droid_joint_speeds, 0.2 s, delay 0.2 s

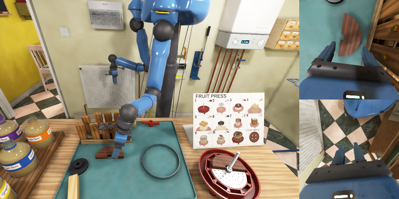R joints 14 -22 133 0 -112 -14, 284 -267 41, 0 0 -100, 0 100 0, 30. L joints 45 14 97 16 -103 118, 445 499 51, 27 -11 -96, -36 -93 0, 80. Torso joints 669. Base. Camera 508 967 617, -37 -76 -53, -91 41 5

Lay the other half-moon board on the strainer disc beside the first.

[0.00, 0.00, 0.00, 0.00, 0.00, 0.00, 0.68, 0.00, -0.03, -0.13, -0.01, 0.16, -0.05, 0.14, 0.000, 0.000, 0.000, 0.00]
